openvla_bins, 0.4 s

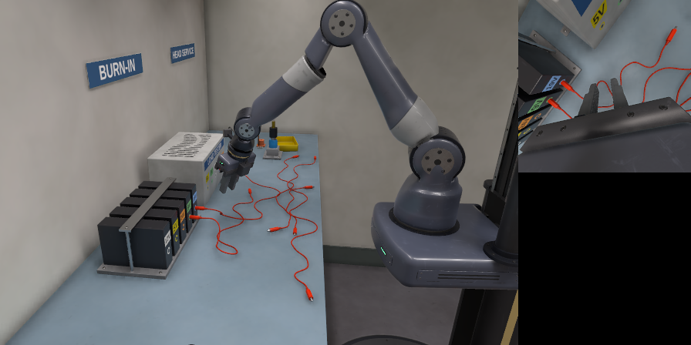R -93 43 1143, -29 77 57, 67 -26 69, 25. Camera 557, 1 -93 -37

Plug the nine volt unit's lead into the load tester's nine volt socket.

144 112 174 127 180 147 57
